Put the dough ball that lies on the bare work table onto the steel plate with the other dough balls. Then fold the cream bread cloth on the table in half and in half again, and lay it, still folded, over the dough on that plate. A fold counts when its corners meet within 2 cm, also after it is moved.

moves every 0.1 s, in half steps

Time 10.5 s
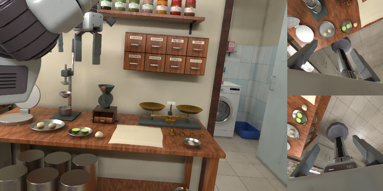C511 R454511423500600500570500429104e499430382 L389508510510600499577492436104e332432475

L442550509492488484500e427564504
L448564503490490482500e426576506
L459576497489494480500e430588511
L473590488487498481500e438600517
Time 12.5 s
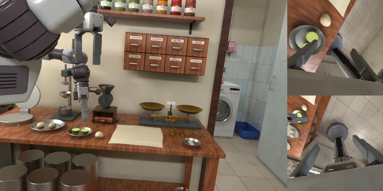C511 R454511423500600500570500429104e499430382 L438584487520591463525459412104e365505509

L546510510531530511500e608454506
L538504519531528511500e594454498
L532496525530524509500e587454496
L527492529529520509500e575454489
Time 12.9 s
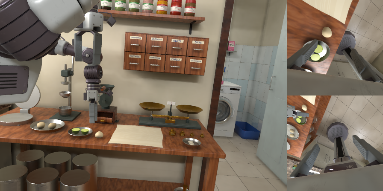C511 R454511423500600500570500429104e499429382 L446585491507598481509480402104e384496509

L521492531526518508500e564460491
L518490528523514507500e553468488
R499498496 L512488523519510506500e544474487
L508490516514508504500e529476492
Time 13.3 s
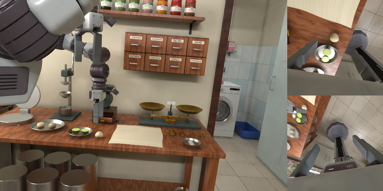C511 R454511423500600500570500429104e499430382 L450584497501600496499496400104e395489507

L506492511509506501500e521484493
L501496504e509494497
Le504500499
hold
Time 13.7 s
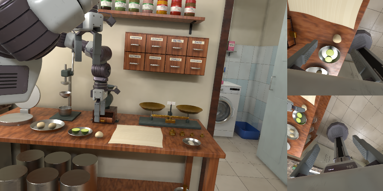C511 R454511423500600500570500429104e499430382 L451583499500600500497500400104e397486506

hold
hold
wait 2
L498498494
hold
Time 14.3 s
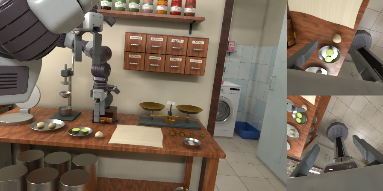C511 R454511423500600500570500429104e499430382 L450583498500600500497500400104e396486506

hold
hold
R505506502502502499500 L500512494501500502491
R513516508503504501496e504504499 L501530491501498502478
R528532520503508501500e506502494 L501544489
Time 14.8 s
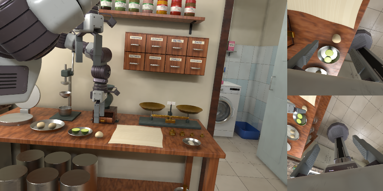C511 R455512424500600501569500428104e500430382 L450586498500600500497500400095e398488506

R540546531505512502492e513512500 L501550491500498500475
R550560542507518502500 L501552491
R557568550508520504487 L501554489500498500483
R563574555510520503500 L501556491
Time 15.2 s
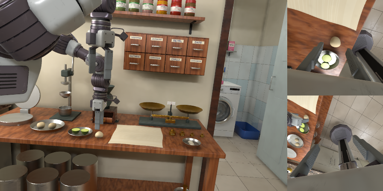C511 R464523432498600504561504421104e504436384 L451596496499600500499500400065e400495505

R565576554510522503483 L500554494502500499490
R563576555509522501500 L501548496
R563576555509522501492 L499538496499500498492
R561574555509520501500 L499522498
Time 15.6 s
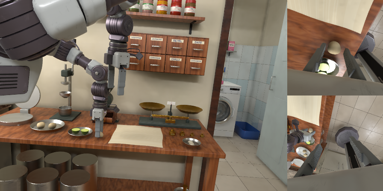C511 R477539444497600509549510413083e511449389 L451607496500600500499500400051e401502504

R563576555510522503496 L497508499500500500488
R563576555510522503500e521564518 L499500498
R565574554510522503495 L499502496500500500489
R563574555511522501500 L499502496
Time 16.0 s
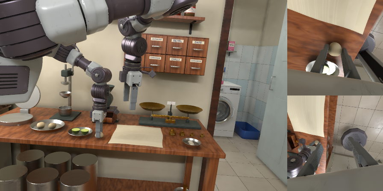C511 R490554455497599515535515408074e516461392 L451608496500600500499500400035e401503504

R558570552509520501500
R537544534506512500500 L499500498500500500497
R515516514504506501500
hold
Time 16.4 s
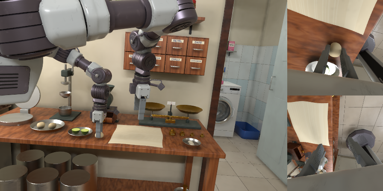C511 R499565463498598519526519405074e517470395 L451609496500600500499500400030e401504504

hold
hold
hold
R497498499
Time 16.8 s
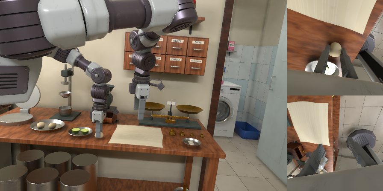C511 R498564462498598520525520405074e517470394 L451609496500600500499500400030e401504504

hold
hold
hold
R524528519503508501496 L499476498
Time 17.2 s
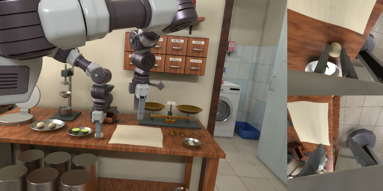C511 R498564462498598520526520405074e517470395 L451609496500600500499500400030e401504504

R548558543505516502492 L497452499
R564578552508520504500 L491430503502492499500
R564576557510522503493 L477426508500484500500e473454513
R563574555509522501500 L456442515500474500500e455464515
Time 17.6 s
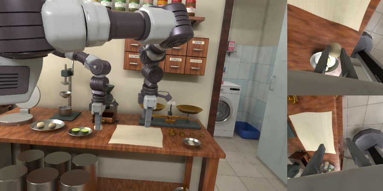C511 R509577472498597524513524404061e516481399 L449597497500600500504500400030e397496506

R559570554509520501497 L439464521500466500500e442478516
R549558545509516501500 L434484523500462500500
R539548533506514500500 L434492524500460500500
R526532521504510501500 L436494524499460503500
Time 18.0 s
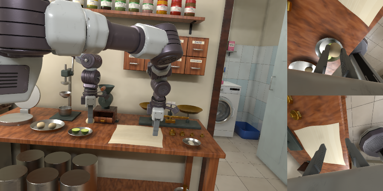C511 R519590482500596528501528404058e512493405 L437592501501600500529500404030e384493509

R517516511 L436494524501460502500
R508506504502502499500 L438494521500460500500
L436496522500460500500
L434494523500460500500
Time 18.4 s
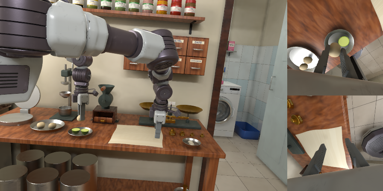C511 R522593484500596529499529404058e510496407 L424592507500600500555500416030e370494510

L434496524500460500500
L434498524500460500500
L436498524501460502500
L436498522501460502500e446496491
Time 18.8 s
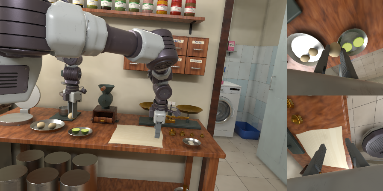C511 R522593484500596529499529404058e510496407 L411591512500600500575500434030e357494509

L436500524500460500500e451496491
L436502524500460500500
L436502524500460500500
L436502522500460500500
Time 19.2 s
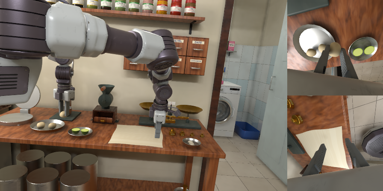C511 R522593484500596529499529404058e510496407 L398592517500600500591500458030e345494506

L436502524500460500500
L436502524501460502500
L438504521503460501500
L445502519503466501500
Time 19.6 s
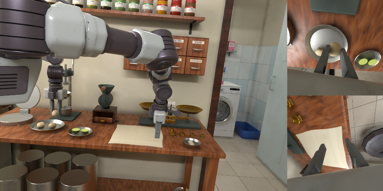C511 R522593484500596529499529404058e510496407 L385593523500600500599500486030e335494503

L455502515500472500500
L473500509500484500500
hold
hold
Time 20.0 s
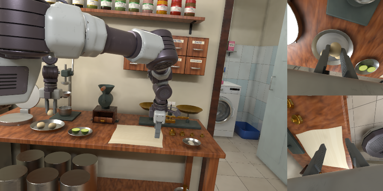C511 R522593484500596529499529404058e510497407 L379594525500600500600500498030e331495501

hold
hold
hold
R498496494
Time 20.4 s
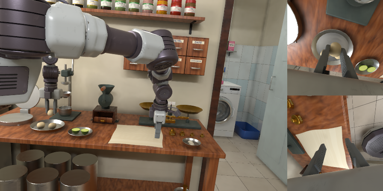C511 R522593484500596529499529404058e510497407 L379594525500600500600500498030e331495501

R500498494
R500498494
hold
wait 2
L494514489
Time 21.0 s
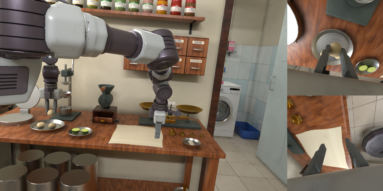C511 R522593483500596529499529404058e511496407 L379594525500600500600500498030e331495501

L489532480
L487546481
L494548489
L499544496e520514508
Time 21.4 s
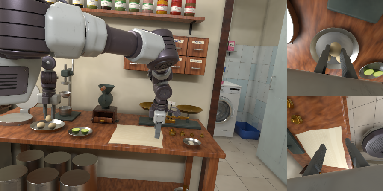C511 R522592483500596529499529404058e511496407 L377602523500600500600500498030e331497501

L501538497500500500510e520510508
L501520497e515506506
L499504496500500500518e508502504
L501494497
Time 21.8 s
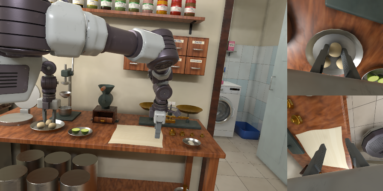C511 R522593484500596529499529404058e511496407 L377607523500600500600500498042e334499502

L501492497
hold
hold
hold
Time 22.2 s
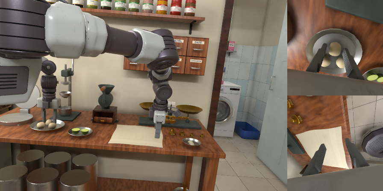C511 R522593483500596529499529404058e511496407 L377607523500600500600500498048e333498502

L499478496
L501454496502500499503
L508430493502504499500
L521424488500512500500
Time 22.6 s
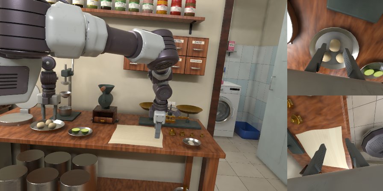C511 R522593484500596529499529404058e511496407 L378599522500600500600500497051e331496500

L542442481498522501500
L559466474498532501500
L568486470500538500500
L570490470500540500500
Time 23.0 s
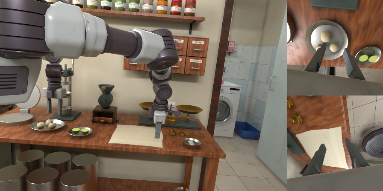C511 R522593483500596529499529404058e511496407 L388591518500600500597500478051e336494503

L567494469500540500500e566492526
L567494469500540500503e567494522
L567494469500540500500e568496521
L567494469500538500500
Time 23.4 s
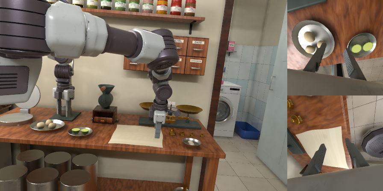C511 R522593483500596529499529404058e511496407 L402590513500600500587500451054e348493507

L570494470503538501500
L572494469503538501500
L575496466503540501500
L577498465503540501500
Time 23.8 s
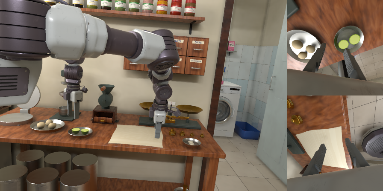C511 R522593484500596529499529404058e511496407 L416589507499600501571502430054e363493510

L579498465505538502500
L581500464507538502503e603490499
L585500463509538501503e607488493
L589502463510538503500e615494484
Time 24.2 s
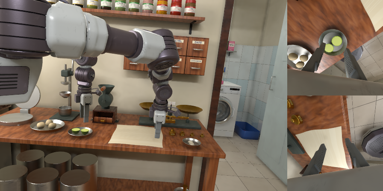C511 R522592484500596529499529404058e511496407 L433590500499600506550506413057e383491510

L590506461512538504500e618502475
L592506460512538504500e621490465
L592506460514536504500e619486458
L592506460514534504500e615494448
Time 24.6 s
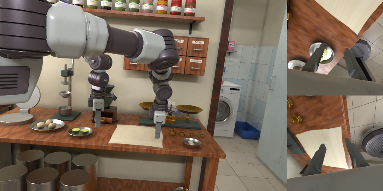C511 R522593484500596529499529404058e511496407 L451591493498599514525515404057e406489503

L590506461516534503500
L586506462514534504500
L570502470511528502500
L550504479509518501500
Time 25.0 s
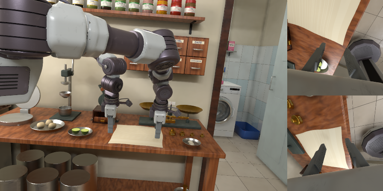C511 R522593483500596529499529404058e511496407 L469593486499597524502524403057e425490492

L522500490504508501500
hold
L497498499
hold
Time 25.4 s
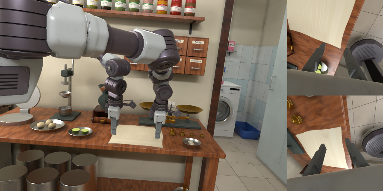C511 R522593483500596529499529404058e511496407 L472593485500597526499526403057e428491489

hold
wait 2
L496498499
hold
hold
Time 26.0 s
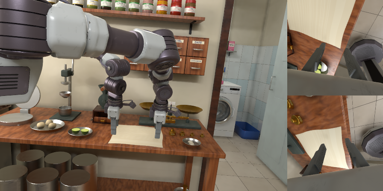C511 R522593483500596529499529404058e511496407 L472593485500597526499526403057e428491490

hold
R498512494506500500500 L499514496508500499500
R497530492513500500500 L500530494516500499503
R498554488521500499500 L502552489523502500500
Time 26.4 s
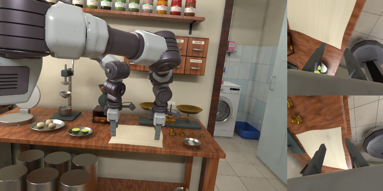C511 R522595483500594533499533406058e513498404 L471596485500595530499530405059e430493488

R499562485525500500500e528548457 L504560488530500500500
R499568485525500500500e521552455 L502566487530500500500
R496562489523500500500e512554466 L501560489525500498500
R496550493e500550481 L498548494516500499500
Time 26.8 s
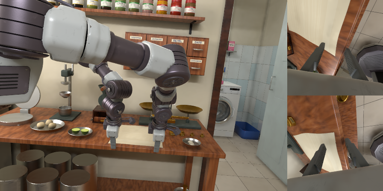C511 R522609481501588548499548412058e518508396 L473609483500588547499547412060e440505477

R496532499506500500500e492538496 L496534499
R498516501e491520505 L496518501
hold
hold
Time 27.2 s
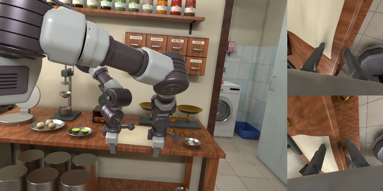C511 R522613481501586551499551414059e517512394 L473613483501586551499551414060e441509473

hold
R496504489498500501494 L496504489496500501494
R497502480498500501488 L497504478496500499487
R497502472 L495502468
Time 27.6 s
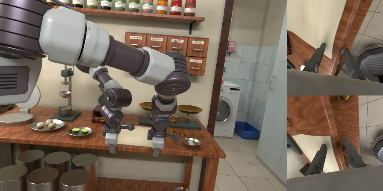C511 R522612479500586552499552414047e518512393 L473613481501586551499551414051e441510473

R498502469497500499491 L496502463496500499487
R498504469 L497504465496500501500
R497504473496500499493 L498504469496500501493
R497502484
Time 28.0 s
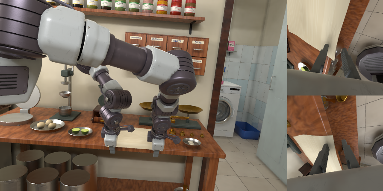C511 R521612475501586551499551414036e521511389 L473612475501586551499551414036e443510470

R499502496496500501491 L496502495496500501491
R499500503 L497502503
R498500505498500501492 L498502505497500499492
R498500505 L498500505497500499500
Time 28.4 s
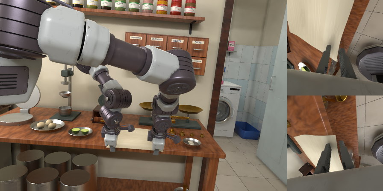C511 R521612475500586551499551414024e521510389 L472612476501586551499551414024e443510470

R498500507497500499492 L498500505498500501492
R498496505 L496498508498500501500
R498494505497500499492 L496494508498500501490e498488507
R498492505 L496492508
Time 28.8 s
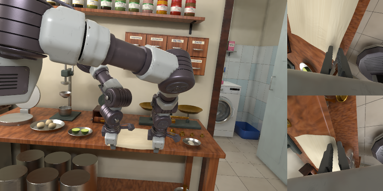C511 R522611477501586550499550414013e520510391 L473611478501586551499551414012e443509471

R496490508500500500493 L498492507498500501493
R497490510 L496494508
R497492510500500500495 L496492508497500499495
R498496507 L496494508
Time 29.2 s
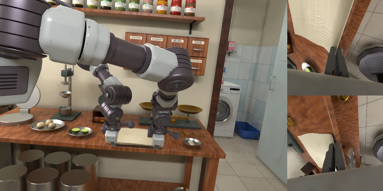C511 R521608479501586551499551414002e520509392 L473609479501586551499551414002e442507473

R499498503 L498498505
R498502501 L496500501
L496500501
hold
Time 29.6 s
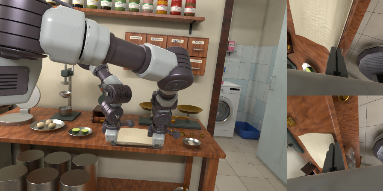C511 R521608479501586551499551414002e520508393 L473609480501587550499550413002e442506474

hold
hold
R499488485494500500500 L496488489494500500500
R499476473487500500500 L496476476487500500500e499468509
R499464460481500500500 L495466461481500500500e499450511
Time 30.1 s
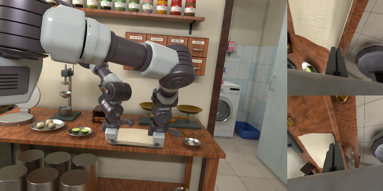C511 R522607477500588547499548412002e520505392 L473607478501589546499546411002e441503475

R498462450475500500500 L493464449477500501500e494454515
R498468439468500500500 L494470439471500501500e483472525
R499476435466500499500 L495478436466500501500e478482529
R498486439468500500500 L495486442468500500500
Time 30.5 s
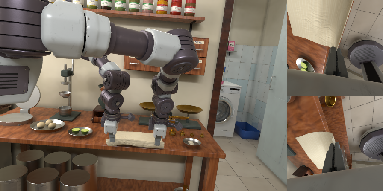C511 R521601466500595530499530405002e521496394 L472601466500596529499529404002e439496479

R500488451475500500500 L497488453475500500500
R500492468483500499500 L496492470484500501500
hold
L497500497
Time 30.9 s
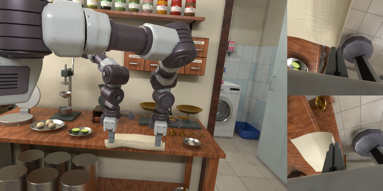C511 R521599459500598518499518402002e520493395 L472599460500598517499517402002e437495481

hold
hold
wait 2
R497480510504500499500 L495480510
R496458525510500499500 L494460521497500499500
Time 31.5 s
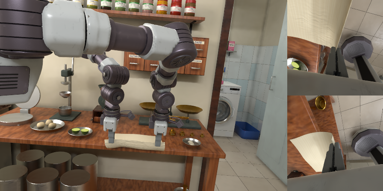C511 R521598460500598519499519402002e520492395 L472599460500599517499517401002e436495482

R496434546521500499500 L494434538494500500500
R494422563525500500500 L491424554492500501500
R495428586529500499500 L493430578489500499500
R497446602532500500500 L494454593489500499500e443464543
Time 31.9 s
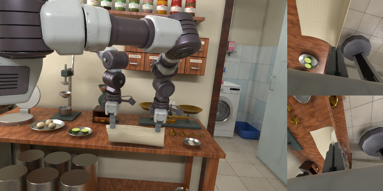C511 R521585472500594534499534406002e521486393 L471585471500599512498512401002e427485490

R499476608532500500500 L496480605490500501500
R501498608532502500500 L500502606490500501500
R501526590529502499500 L499530596490500501500
R501546571527500499500 L498550581491500499500
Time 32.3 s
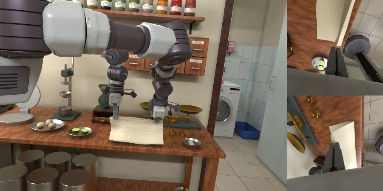C511 R521584493500585552498552415002e517493399 L471585491500600504498504400002e419484496

R500562551525500498500e476576523 L497564565494500500500
R501566540523500499500e472574522 L497570554496500499500
R500564523 L499566534
R499558511508500499500 L498560518500500500500
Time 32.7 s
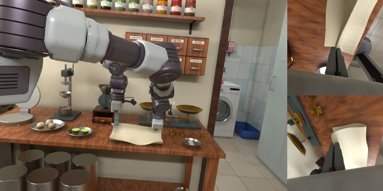C511 R521596502500578563499563422002e512507403 L471598503500600500498500400002e419494496

R501550502 L498552505
R501542497 L497544499
R501522497 L497528497
R499508496
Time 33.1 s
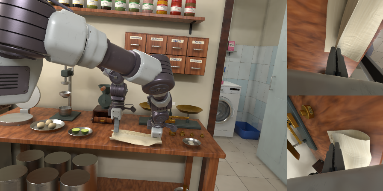C511 R521605503500577564499564423002e509514405 L472606504500600500498500400002e421500495

hold
hold
hold
R500494500500500500507 L496500501500498500507
